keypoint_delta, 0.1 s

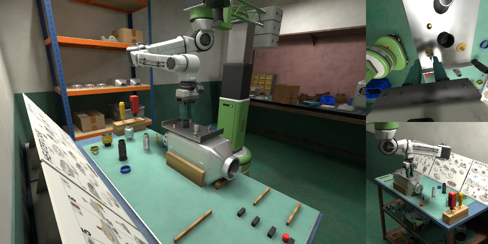R 21 214 753, 0 100 0, -74 -1 -68, 32. Base. Camera 407, 1 30 95, 100 -2 0

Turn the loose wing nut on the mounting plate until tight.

R504500485501501501501501501 B500500500
